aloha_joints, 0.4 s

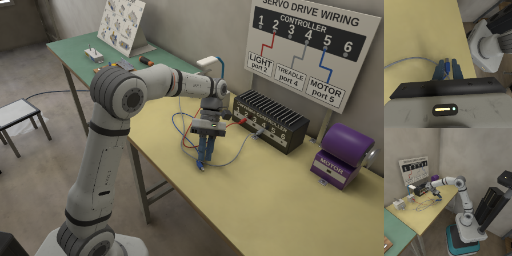R joints 30 22 97 -17 95 109, 377 -260 48, -62 2 -79, -55 71 44, 18. Torso joints 264. Base. Camera -245 -354 681, 76 17 -63, 20 -98 -1
[0.526, 0.381, 1.698, -0.300, 1.659, 1.910, 0.17, 0.264, 0.000, 0.000, 0.000]

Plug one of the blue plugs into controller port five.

[0.527, 0.337, 1.747, -0.296, 1.582, 1.948, 0.17, 0.264, 0.000, 0.000, 0.000]
